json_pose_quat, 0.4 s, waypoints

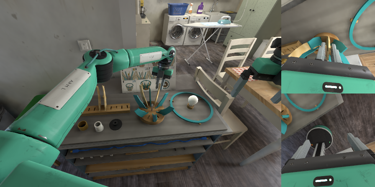R 498 -280 338, 0 0 -100, 0 -100 0, 110. L 707 43 147, -26 5 -96, -19 -98 0, 18. Base. Head 14 42. Camera 137 19 604, 72 18 -67, 24 -97 0
{"right": {"position": [0.498, -0.280, 0.338], "rotation": [0.001, -1.000, 0.000, 0.001], "gripper": 0.110}, "left": {"position": [0.707, 0.043, 0.147], "rotation": [0.012, -0.987, 0.092, 0.135], "gripper": 0.018}, "base": [0.000, 0.000, 0.000], "head": [0.246, 0.737]}

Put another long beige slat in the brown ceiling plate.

{"right": {"position": [0.499, -0.280, 0.338]}, "left": {"position": [0.705, 0.051, 0.212], "rotation": [0.012, -0.987, 0.088, 0.135]}}
